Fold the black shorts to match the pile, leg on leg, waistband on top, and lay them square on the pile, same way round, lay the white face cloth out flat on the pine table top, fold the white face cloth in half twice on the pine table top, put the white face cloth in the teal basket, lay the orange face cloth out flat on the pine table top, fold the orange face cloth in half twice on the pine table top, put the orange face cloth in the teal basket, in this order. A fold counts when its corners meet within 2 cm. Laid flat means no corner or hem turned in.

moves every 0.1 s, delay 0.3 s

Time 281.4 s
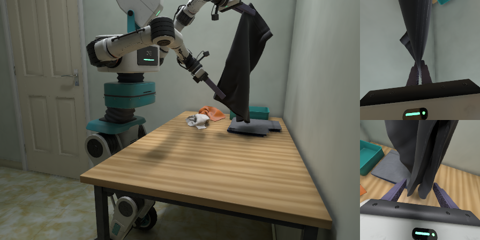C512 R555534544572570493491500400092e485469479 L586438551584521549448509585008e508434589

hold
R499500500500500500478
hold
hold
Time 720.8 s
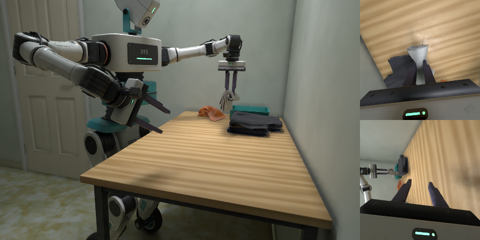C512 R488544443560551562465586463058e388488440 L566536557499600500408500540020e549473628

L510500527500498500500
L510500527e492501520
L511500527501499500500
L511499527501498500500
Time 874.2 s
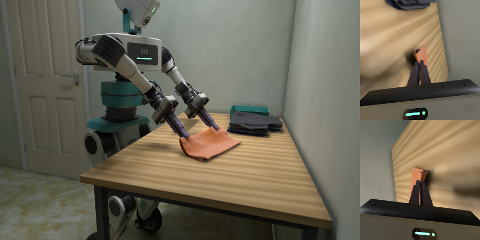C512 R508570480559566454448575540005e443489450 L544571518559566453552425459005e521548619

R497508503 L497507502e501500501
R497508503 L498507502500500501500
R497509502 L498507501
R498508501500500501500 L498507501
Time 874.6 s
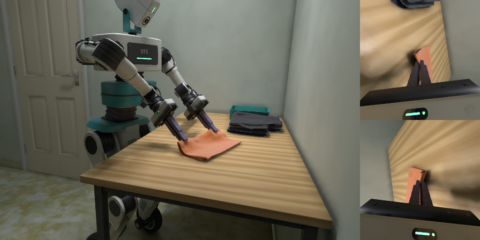C512 R507573480559567454447574541005e444491450 L543574519559567454553426459005e520549621

R498508502 L498506501
R498506502e503501502 L499505502501500500500
R499504501501500500500 L499504501
R500501500
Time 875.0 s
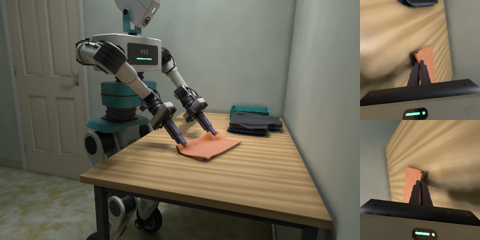C512 R506577481558568455447574541005e444494451 L542577520558568454553426458005e520549622

hold
hold
hold
R500500500500500500515 L500499500500500500518
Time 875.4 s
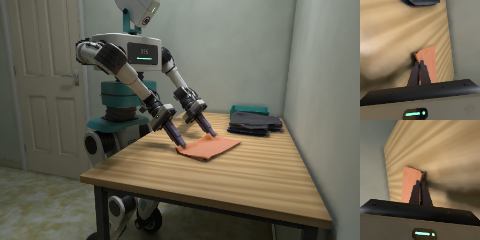C512 R505579482558568455446573542005e445495451 L542579520558568455554427458005e519549622

hold
hold
hold
hold
hold
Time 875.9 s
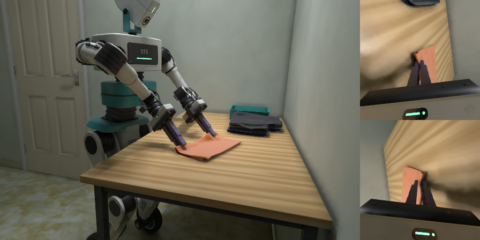C512 R505579482558568455446573542020e445495451 L542579520558568455554427458015e519549622

R501499499500500500520 L501499499500500500522
R503497498 L503496498
R503497498 L503497498
R505494496 L505495496
R504494497 L505494496
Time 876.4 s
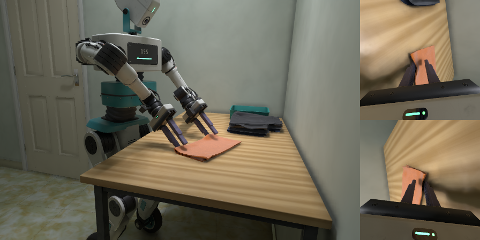C512 R506578482558568455447574542039e444494451 L542578520558568455553426458042e519549622

R503496498 L504495498
R501498500 L500498500
R498499501 L496499503500500501500
R494500504500500501500 L491500506
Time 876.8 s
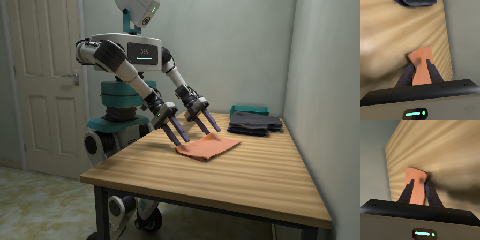C512 R507576480558568455446573542040e444492451 L544576518558568455554427458045e520549620

R491500506501500502500 L488500509501500501500
R491499508 L486500511501500501500e499501505
R490499507501500501500 L486499511501500501500
R492499506502500503500 L488499510502500502500
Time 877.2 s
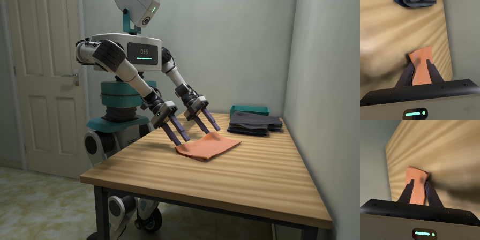C512 R506576481557569455446573542040e444492450 L542575520557569455554427458045e520549621

R494499504503500504500 L491498507503500504500
R497497502503501505505 L495497504504500505505
R498496501504500506500 L498496501505500506500
R500494501505500506508e495485496 L500494500505499506508
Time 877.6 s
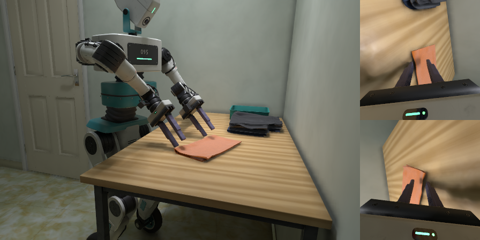C512 R502575484555571457444570544040e443492450 L537575524556571456556429456045e519550623

R500492500505500506500e495484497 L500492500504499506500e503499491
R500490499504500506511e494485497 L500491500504500506511e507496485
R501489499504500506500e493485497 L501489499505500506500e510495482
R501487499505500506500 L501487499505500506503
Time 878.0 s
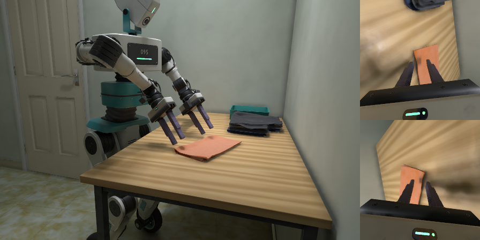C512 R501574485549578461438563548040e442488449 L535573525550578462561437452045e520549618

R501485499505500506500 L500486499505500506500
R501485500505500506505 L501485499505500506500
R502485499504500506500 L502484498504500506500
R503484498504500505503 L503484498504500506505e512487484
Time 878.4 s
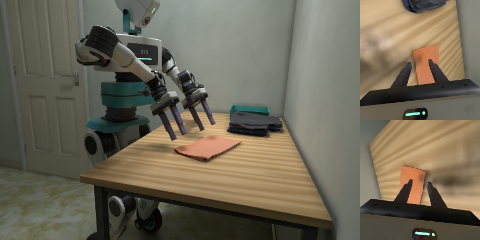C512 R502569485542585467433553552051e439481448 L536568525542584467567447448059e523547611

R502484499504500505500 L502484498504500505500e521477488
R502486499503500504500 L502486499504500504500e524473493
R502489499503500503500 L502489499503500503500e519478496
R501493499 L501493499501500502500e512486497
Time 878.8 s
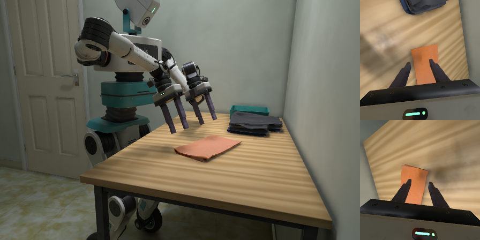C512 R502562484534590473429544555059e436475447 L536562524534590473571456445064e527543603

R500497499500500501500
R500499499
hold
L500500500
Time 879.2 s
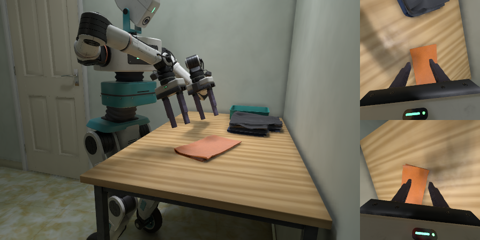C512 R503557484530593477427538557059e434472446 L537557524530593477573462443064e535534601

R499500499 L500500499501501501500
R497499496500499500500 L500500498501503501500
R495497491500498499500 L500500496501505501503e504495500
R492495487500497499500 L500500494502508501500e508488501
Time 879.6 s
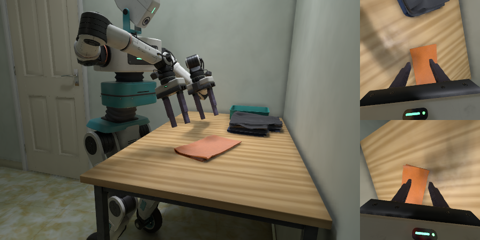C512 R503557484530593477427538557059e434472447 L537557524530593477573462443064e535534601

R490494484500497499500 L500500492502511501500e511483501
R489494482499496499500 L500500490502513501500e512481501
R488494480499495499500 L499501490503513502500e512481499
R488493479499495499500 L499501490503514502500e510481497
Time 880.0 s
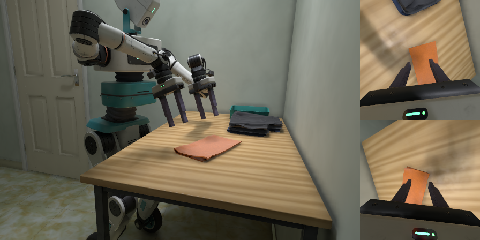C512 R500555479531592477425539554059e429472444 L537557522526594477568465435064e537531600

R487494480499496499500 L499502489503514502500e508485497
R489493480499496499500 L500502490503514502500e504490495
R489494481499495499500 L499502490503514502500e501495493
R489494481499495499500 L499502490503514502500e501495492
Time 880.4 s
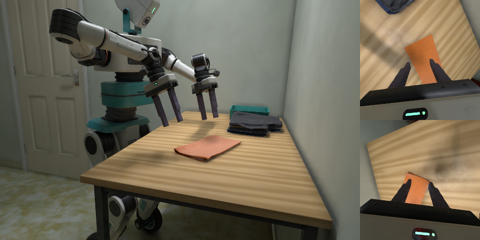C512 R495552471535591479422541548059e416472441 L536557517519595476553470421067e542523600

R490494481499495499500 L499503490503514502503e501494491
R491495482500495499500 L499502490503513502500
R492495482500496499500 L499503490503513502500
R492495482499496499500 L499503490502514502500
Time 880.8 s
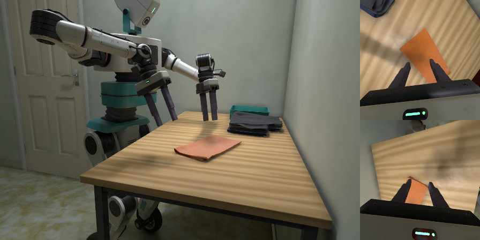C512 R490549462538590480420543542059e402473440 L536558513511597478536476410067e543520597

R493495483499495498500 L499503490502514501500
R493495483499495498500 L499503490503514501500
R494496483499495498500 L499503490503513500500
R495496484500495498500 L499504491503513500500
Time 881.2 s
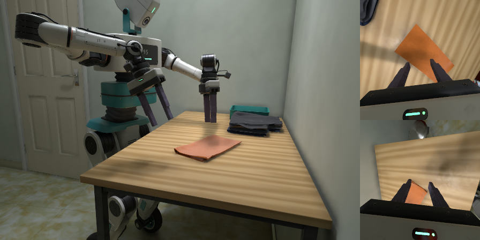C512 R486547455541590482418544536059e391475440 L536560509504598481517480403070e543517593

R494496484500495498500 L499505491503514499500
R494496484499495498500 L499504491503514499500
R495497485499495498500 L498505491503514499500
R496497485499495498500 L498506491503514499500
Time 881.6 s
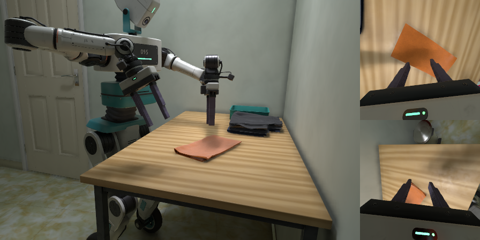C512 R484545447545588485417547529059e381478442 L535561504500599485497485401070e542515587

R496497485499495498500 L499507491503514499500
R495496486500495498500 L499507491502514499500
R495496486500495498500 L499507491502513499500
R496497486499495498500 L499508491503513498500
